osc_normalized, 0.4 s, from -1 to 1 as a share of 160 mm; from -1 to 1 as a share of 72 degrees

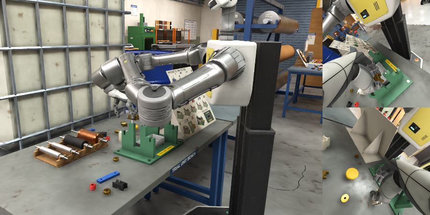R 549 -95 120, 0 1 -100, -100 -1 0, 34, tips 15 27 133, 24 76 135, 6 79 135, -11 81 131. L 450 154 196, -1 4 -100, 65 76 2, 19, tips 15 -32 134, 25 -67 135, 7 -67 135, -11 -67 132. Base. Camera 318 1279 539, 2 -97 -26, -100 -3 2

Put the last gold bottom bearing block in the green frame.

[0.169, -0.614, -0.076, 0.002, 0.005, 0.274, 0.19, 0.000, 0.000, 0.000, -0.001, -0.001, -0.007, 0.000, 0.000, 0.000, 0.000, 0.000, 0.000, -0.062, -0.032, -0.109, -0.003, -0.001, -0.008, 0.92, -0.007, 0.016, 0.013, 0.005, -0.036, 0.020, -0.003, -0.007, 0.001, 0.000, 0.000, 0.000, 0.000, 0.000, 0.000]
